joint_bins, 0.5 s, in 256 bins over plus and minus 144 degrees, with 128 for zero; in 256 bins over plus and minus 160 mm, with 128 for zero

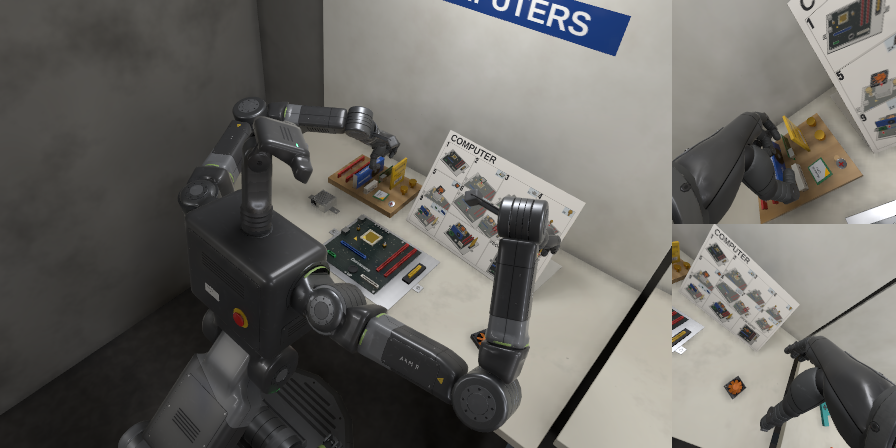R joints 150 86 -87 107 97 -107 22, 341 -444 334, 0 0 -100, 100 0 0, 96, tips 15 -12 123, 21 106 124, 4 106 125, -13 107 122, -28 104 102. L joints 106 31 -88 93 62 -79 66, 604 103 143, 3 0 -100, -100 -3 -3, 30, tips 16 -16 107, 16 -78 108, 6 -43 75, -10 -40 66, -21 -39 60. Torso joints 204. Base. Camera -424 -666 1110, 53 49 -69, 69 -72 1

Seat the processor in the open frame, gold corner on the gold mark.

128 128 128 128 128 128 128 255 128 128 128 128 128 128 128 128 128 128 128 128 128 128 128 126 132 129 130 132 137 114 91 127 130 130 127 126 130 128 128 128 128 128 128 128 128 128 127 128 128 128
